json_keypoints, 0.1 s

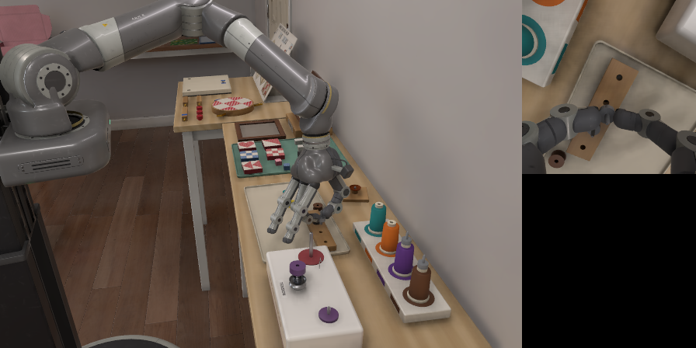R 601 -173 906, 2 -14 -99, -96 -28 2, 12, tips 0 -21 157, 30 114 166, 0 15 159, -30 114 166. Base. Camera 240 -997 1485, 23 86 -46, 96 -28 -4
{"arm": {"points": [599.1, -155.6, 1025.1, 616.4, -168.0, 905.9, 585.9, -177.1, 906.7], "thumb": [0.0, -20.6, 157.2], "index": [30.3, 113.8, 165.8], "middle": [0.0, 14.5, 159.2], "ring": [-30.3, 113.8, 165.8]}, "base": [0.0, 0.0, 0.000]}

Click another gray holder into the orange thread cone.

{"arm": {"points": [605.5, -160.6, 1071.3, 616.8, -174.5, 952.2, 597.6, -180.5, 952.8], "thumb": [0.0, -9.3, 151.8], "index": [30.3, 105.8, 170.7], "middle": [0.0, -2.7, 149.7], "ring": [-30.3, 105.8, 170.8]}}
